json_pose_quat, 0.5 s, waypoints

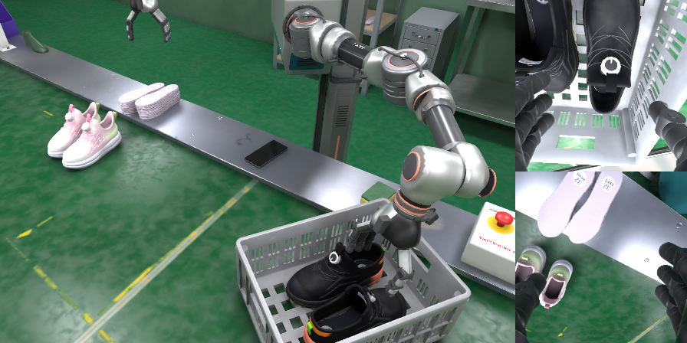R 584 -4 300, 0 10 -99, -100 9 1, 109, tips 0 -64 145, 23 62 147, 0 63 147, -23 63 147. L 42 940 182, 25 8 -97, -28 96 0, 95, tips 0 57 145, 23 -56 147, 0 -56 147, -23 -55 147. Camera 312 1411 833, -6 -77 -64, -100 8 0
{"right": {"position": [0.584, -0.004, 0.300], "rotation": [0.034, -0.673, 0.738, 0.037], "gripper": 0.109, "thumb": [0.000, -0.064, 0.145], "index": [0.023, 0.062, 0.147], "middle": [0.000, 0.063, 0.147], "ring": [-0.023, 0.063, 0.147]}, "left": {"position": [0.042, 0.940, 0.182], "rotation": [0.128, -0.141, 0.981, 0.021], "gripper": 0.095, "thumb": [0.000, 0.057, 0.145], "index": [0.023, -0.056, 0.147], "middle": [0.000, -0.056, 0.147], "ring": [-0.023, -0.055, 0.147]}}

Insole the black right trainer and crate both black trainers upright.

{"right": {"position": [0.583, -0.004, 0.300], "gripper": 0.110, "index": [0.023, 0.063, 0.147], "ring": [-0.023, 0.063, 0.146]}, "left": {"position": [0.017, 0.909, 0.237], "rotation": [0.130, -0.141, 0.981, 0.019], "gripper": 0.104, "thumb": [0.000, 0.062, 0.145], "index": [0.023, -0.060, 0.147], "middle": [0.000, -0.060, 0.147], "ring": [-0.023, -0.060, 0.147]}}
